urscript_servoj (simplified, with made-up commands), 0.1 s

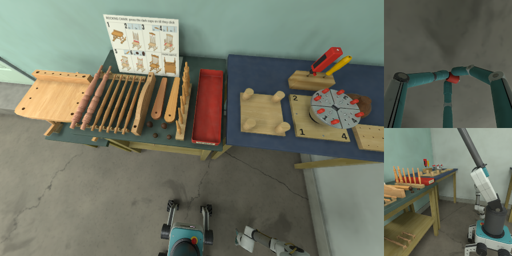R joints 30 61 -91 79 -159 25 44, 47 -447 69, -18 -9 -98, -87 -44 20, 9, tips 0 -4 198, 12 6 199, -13 7 199. Torso joints 32. Base. Camera 482 -2 1464, 36 4 -93, 11 -99 -1
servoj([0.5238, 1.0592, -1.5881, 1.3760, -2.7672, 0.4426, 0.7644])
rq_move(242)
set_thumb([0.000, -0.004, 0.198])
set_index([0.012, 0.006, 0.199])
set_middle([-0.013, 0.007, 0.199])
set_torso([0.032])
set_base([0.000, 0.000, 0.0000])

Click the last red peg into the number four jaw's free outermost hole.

servoj([0.5894, 1.2265, -1.5987, 1.6381, -2.7554, 0.5362, 0.7401])
rq_move(255)
set_thumb([0.000, 0.004, 0.195])
set_index([-0.005, 0.000, 0.193])
set_middle([0.004, 0.000, 0.193])
set_base([0.000, 0.000, -0.0002])
